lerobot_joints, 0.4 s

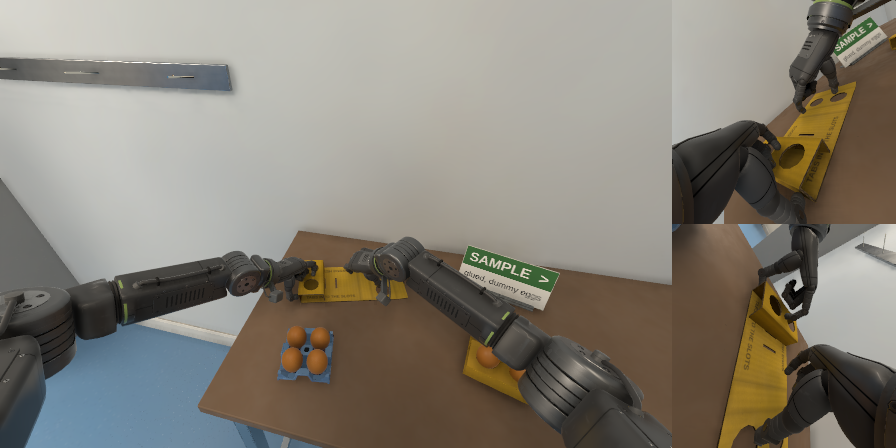R joints 60 16 -65 67 50 -46 -24, 662 -10 33, 39 -13 -91, 43 90 5, 48, tips 13 -4 105, 13 77 102, 5 37 62, -9 33 55, -18 33 50. L joints 72 44 -96 82 72 -16 19, 625 135 25, 16 -29 -94, -84 47 -28, 39, tips 13 -5 96, 13 -75 95, 5 -37 62, -8 -34 55, -18 -33 50. Torso joints 732. Base. Camera 138 9 570, 81 8 -58, 10 -100 0
{"right_j1.pos": 59.6, "right_j2.pos": 15.6, "right_j3.pos": -65.1, "right_j4.pos": 67.4, "right_j5.pos": 50.0, "right_j6.pos": -46.5, "right_j7.pos": -24.4, "right_grip.pos": 59, "right_thumb_x.pos": 12.9, "right_thumb_y.pos": -3.5, "right_thumb_z.pos": 104.8, "right_index_x.pos": 13.3, "right_index_y.pos": 76.6, "right_index_z.pos": 102.2, "right_middle_x.pos": 5.3, "right_middle_y.pos": 36.7, "right_middle_z.pos": 62.4, "right_ring_x.pos": -8.5, "right_ring_y.pos": 33.4, "right_ring_z.pos": 55.4, "right_little_x.pos": -18.3, "right_little_y.pos": 32.8, "right_little_z.pos": 50.2, "left_j1.pos": 72.1, "left_j2.pos": 43.5, "left_j3.pos": -95.9, "left_j4.pos": 82.5, "left_j5.pos": 72.5, "left_j6.pos": -16.2, "left_j7.pos": 19.4, "left_grip.pos": 48, "left_thumb_x.pos": 12.6, "left_thumb_y.pos": -4.5, "left_thumb_z.pos": 96.1, "left_index_x.pos": 13.2, "left_index_y.pos": -74.9, "left_index_z.pos": 95.3, "left_middle_x.pos": 5.3, "left_middle_y.pos": -36.6, "left_middle_z.pos": 62.4, "left_ring_x.pos": -8.3, "left_ring_y.pos": -34.1, "left_ring_z.pos": 55.3, "left_little_x.pos": -17.9, "left_little_y.pos": -32.9, "left_little_z.pos": 49.9, "t1.pos": 732.4, "forward.pos": 0.0, "left.pos": 0.0, "turn_left.pos": 0.0}

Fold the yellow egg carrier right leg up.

{"right_j1.pos": 57.7, "right_j2.pos": 17.7, "right_j3.pos": -60.7, "right_j4.pos": 68.5, "right_j5.pos": 42.8, "right_j6.pos": -50.7, "right_j7.pos": -6.1, "right_grip.pos": 56, "right_thumb_x.pos": 12.4, "right_thumb_y.pos": -1.0, "right_thumb_z.pos": 103.1, "right_index_x.pos": 12.7, "right_index_y.pos": 74.4, "right_index_z.pos": 96.8, "right_middle_x.pos": 5.2, "right_middle_y.pos": 36.4, "right_middle_z.pos": 63.0, "right_ring_x.pos": -8.6, "right_ring_y.pos": 33.4, "right_ring_z.pos": 55.2, "right_little_x.pos": -18.2, "right_little_y.pos": 32.8, "right_little_z.pos": 50.2, "left_j1.pos": 71.6, "left_j2.pos": 42.1, "left_j3.pos": -97.0, "left_j4.pos": 80.1, "left_j5.pos": 75.1, "left_j6.pos": -16.0, "left_j7.pos": 17.2, "left_grip.pos": 48, "left_thumb_x.pos": 12.8, "left_thumb_y.pos": -4.7, "left_thumb_z.pos": 96.1, "left_index_x.pos": 11.3, "left_index_y.pos": -75.5, "left_index_z.pos": 98.1, "left_middle_x.pos": 5.3, "left_middle_y.pos": -36.6, "left_middle_z.pos": 62.5, "left_ring_x.pos": -8.4, "left_ring_y.pos": -33.3, "left_ring_z.pos": 55.4, "left_little_x.pos": -17.7, "left_little_y.pos": -32.9, "left_little_z.pos": 49.9, "t1.pos": 732.0, "forward.pos": 0.0, "left.pos": 0.0, "turn_left.pos": 0.0}
